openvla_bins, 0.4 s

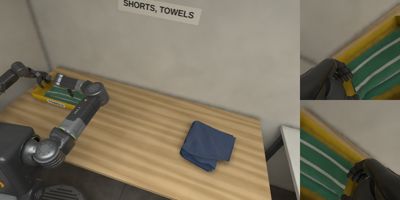R -508 -48 1300, -10 69 71, 30 -66 69, 40, tips 15 19 125, 21 74 125, 4 74 125, -13 75 122, -27 77 109. L -725 -107 1337, -3 72 70, -30 66 -69, 40, tips 15 -19 124, 21 -74 125, 4 -74 125, -13 -74 122, -28 -76 109. Base. Camera 1010, 8 -72 -69

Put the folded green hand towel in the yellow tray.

128 141 148 131 129 127 102 128 129 128 128 127 128 128 128 128 128 127 128 128 127 128 127 142 147 132 129 128 102 128 127 128 128 129 128 128 128 128 128 128 128 128 128 128 128 128 128
